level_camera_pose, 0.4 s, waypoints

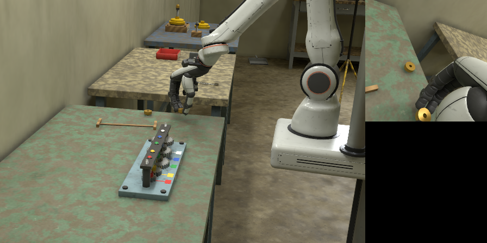R 24 579 1870, -1 100 0, -61 -1 79, 20, tips 22 44 176, 33 84 177, 9 87 178, -14 57 87, -30 57 78. Base. Camera 628, 2 32 95, 100 -5 0
R506645718499600500439499579020t500500500i500500500m500500500r500500500l500500500 B500500500

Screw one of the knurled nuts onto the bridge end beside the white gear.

R501636695499600500422499563006t501514496i499495498m500491496r500501494l500501496
